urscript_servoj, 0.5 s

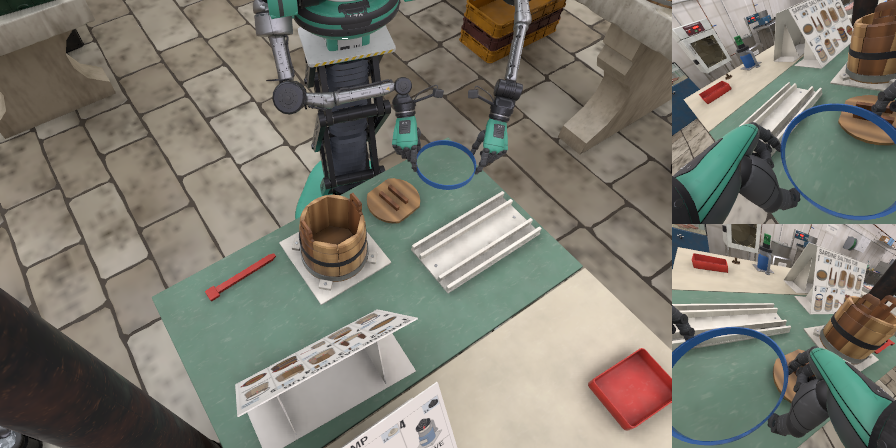R joints 39 7 -77 98 -1 -93 110, 400 117 104, 15 29 -94, 89 -45 0, 41, tips 11 10 124, 12 88 125, 6 44 69, -10 40 62, -22 40 56. L joints 53 75 -80 102 84 -26 17, 457 277 107, -7 -32 -95, -98 22 0, 39, tips 12 -11 124, 12 -87 125, 6 -44 67, -10 -41 60, -22 -40 55. Torso joints 407. Base. Camera 1325 -324 1287, -53 10 -84, 23 97 -3
servoj([0.6863, 0.1172, -1.3521, 1.7030, -0.0181, -1.6196, 1.9239]) # right
rq_move(146) # right
set_thumb([0.011, 0.010, 0.124]) # right
set_index([0.012, 0.088, 0.125]) # right
set_middle([0.006, 0.044, 0.069]) # right
set_ring([-0.010, 0.040, 0.062]) # right
set_little([-0.022, 0.040, 0.056]) # right
servoj([0.9210, 1.3124, -1.3892, 1.7852, 1.4597, -0.4536, 0.2885]) # left
rq_move(152) # left
set_thumb([0.012, -0.011, 0.124]) # left
set_index([0.012, -0.087, 0.125]) # left
set_middle([0.006, -0.044, 0.067]) # left
set_ring([-0.010, -0.041, 0.060]) # left
set_little([-0.022, -0.040, 0.055]) # left
set_torso([0.407])
set_base([0.000, 0.000, 0.0000])

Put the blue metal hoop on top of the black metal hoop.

servoj([0.7605, 0.3836, -1.1907, 2.0097, 0.1826, -1.6387, 1.7418]) # right
rq_move(178) # right
set_thumb([0.015, 0.016, 0.124]) # right
set_index([0.015, 0.078, 0.125]) # right
set_middle([0.006, 0.044, 0.064]) # right
set_ring([-0.010, 0.041, 0.058]) # right
set_little([-0.021, 0.041, 0.053]) # right
servoj([1.0240, 1.2204, -1.3096, 1.9793, 1.1176, -0.6971, 0.8020]) # left
rq_move(153) # left
set_thumb([0.015, -0.010, 0.124]) # left
set_index([0.015, -0.084, 0.126]) # left
set_middle([0.006, -0.044, 0.071]) # left
set_ring([-0.010, -0.041, 0.064]) # left
set_little([-0.021, -0.040, 0.058]) # left
set_base([0.000, 0.000, 0.0001])
